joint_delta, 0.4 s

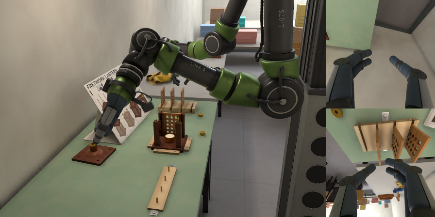R joints 35 17 69 -41 -106 -32, 412 -595 939, 1 -41 -91, 100 2 0, 22, tips 0 -20 145, 12 19 146, -12 19 147. L joints 6 -14 129 -47 -89 -86, 445 354 1104, 46 17 -87, -20 98 9, 40, tips 0 29 145, 12 -28 146, -12 -28 146. Torso joints 810. Base. Camera 135 976 1441, 22 -90 -38, -97 -23 -3

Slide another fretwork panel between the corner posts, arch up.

R502509473504508515501t500500500i500500500m500500500 L499500500499499500501t500500500i500500500m500500500 B500500500
